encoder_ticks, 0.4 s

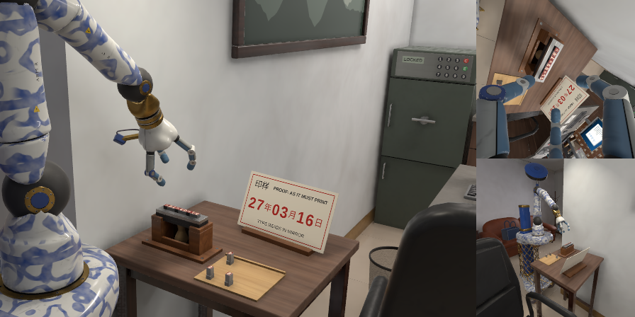R joints 39 -8 33 137 14 20 -10, 452 -26 232, 50 -4 -87, 86 -11 50, 74, tips 0 -45 147, 39 23 147, -38 22 147. Torso joints 532. Base. Camera -551 -672 608, 87 41 -28, 43 -90 3
2489,1956,2422,3607,2205,2277,1936,74,0,-45,147,39,23,147,-38,22,147,532,0,0,2048

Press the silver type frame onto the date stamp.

done
